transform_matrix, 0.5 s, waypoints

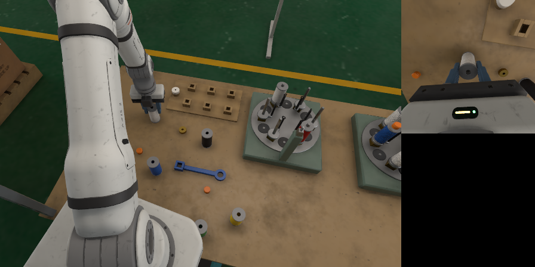R 513 220 862, 0 0 -100, 37 -93 0, 39. Base. Camera 71 -148 1605, 47 19 -86, 36 -93 -1
matrix: 0.931 0.365 0.001 0.513 0.365 -0.931 0.000 0.220 0.001 0.001 -1.000 0.862; gripper: 0.039
base: 0.000 0.000 0.000

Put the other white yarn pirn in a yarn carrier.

matrix: 0.931 0.365 0.001 0.514 0.365 -0.931 -0.002 0.218 0.000 0.002 -1.000 0.906; gripper: 0.000
